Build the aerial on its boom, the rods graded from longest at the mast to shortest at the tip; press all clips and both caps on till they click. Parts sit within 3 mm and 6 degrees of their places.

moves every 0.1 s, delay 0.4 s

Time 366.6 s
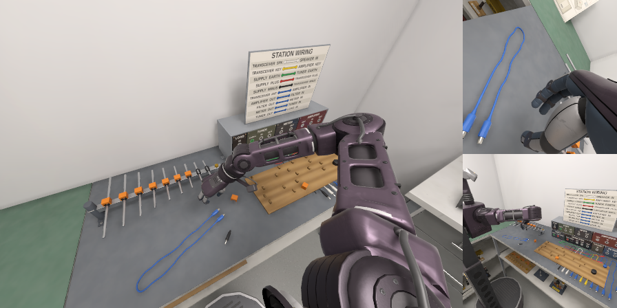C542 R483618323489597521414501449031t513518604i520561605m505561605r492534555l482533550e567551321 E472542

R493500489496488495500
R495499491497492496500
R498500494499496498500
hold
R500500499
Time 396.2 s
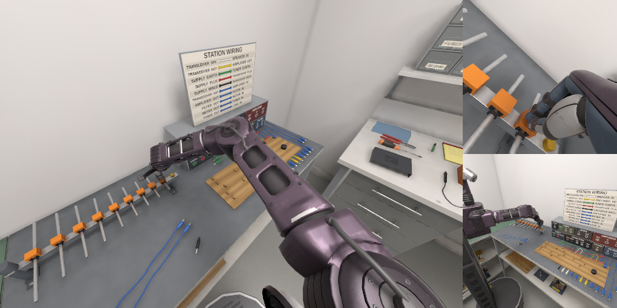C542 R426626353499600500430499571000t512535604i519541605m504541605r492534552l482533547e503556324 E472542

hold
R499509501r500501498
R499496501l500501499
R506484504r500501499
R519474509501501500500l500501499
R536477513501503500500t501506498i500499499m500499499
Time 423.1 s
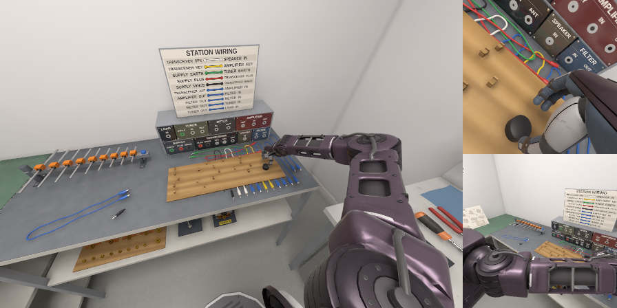C542 R545637387500600500476500597043t513511604i520567605m505567605r492534556l482533550e579560313 E472542

R500506499
R499503499t500505500i500495500m500495500
R499501499t500504500i500495500m500495500
Rt500504500i500495500m500495500
Ri500495500m500495500
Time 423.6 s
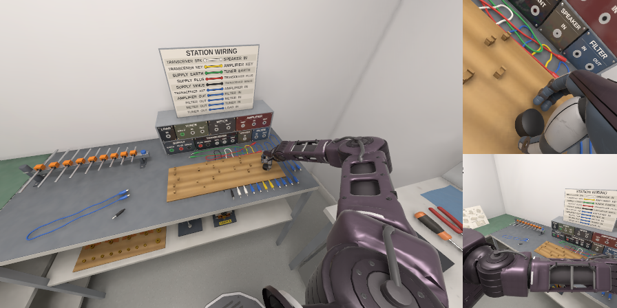C542 R545644387500600500476500597041t513512604i520566605m505566605r492534556l482533550e576563314 E472542

Rt500501500i500499500m500499500
Rt500506499i500498499m500498499r500500499l500500499
Rt501510498i499497499m500497499r500500497l500500498
R499498499l501500498
R499489499t501510498i499495499m500495498l501500498e503492498
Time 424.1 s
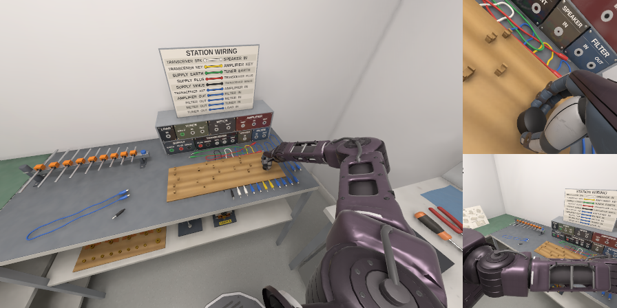C542 R545645387500600500476500597030t513517605i520559606m505559606r492534556l482533550e576564315 E472542

R499477498r500500498l501500498e506487498
R497465497r500500498
R493457496i500495499m500496499r500500498l500500498
R483452492500499500500
R473453487500498500500r500500498l500500498
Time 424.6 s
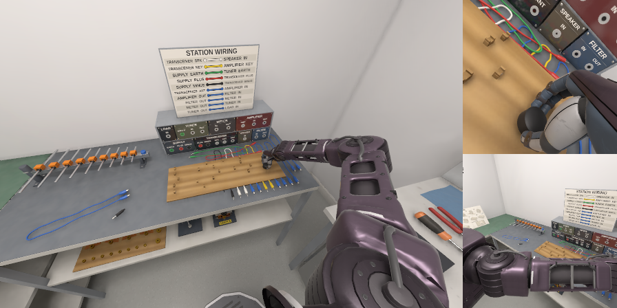C542 R544642387500600500476500597028t513518604i520559605m506559605r492534553l483533548e576563314 E472542

R466463482499498500500
R464475481499498500500
R466486481500498500500r500501498l500501499
R471494483500498500500
R477497486e493496505
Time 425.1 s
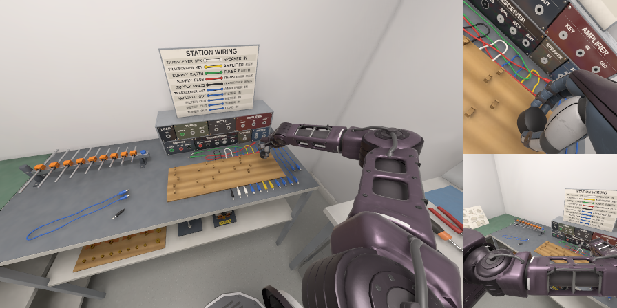C542 R536620383500600501475499597028t513518604i520559605m506559605r492534550l482533545e582555310 E472542

R484498488499499500500
R491499493500499500500
Rr499501499l500501499
hold
hold
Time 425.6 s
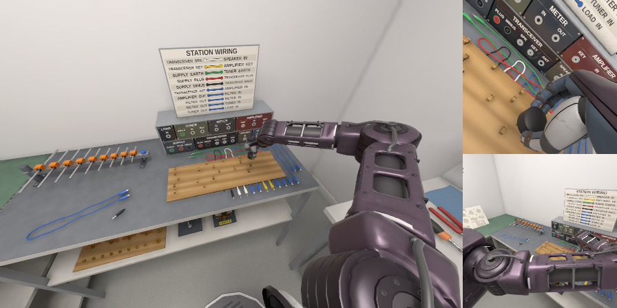C542 R521614375500600500472500596028t513518604i520559605m506559605r492534548l482534544e580552312 E472542

B501501501
B506503505
B512507510
B518511515
R496500501 B524515519
B530519524
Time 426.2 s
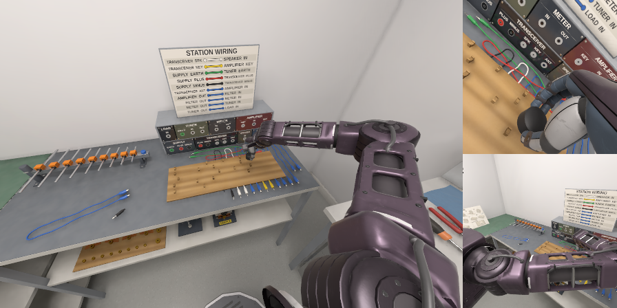C542 R520614374500600500471500596028t513518604i520559605m506559605r491535547l482535543e579552313 E472542

B534522528
B539525533
B543528536
B548531540
B551532542
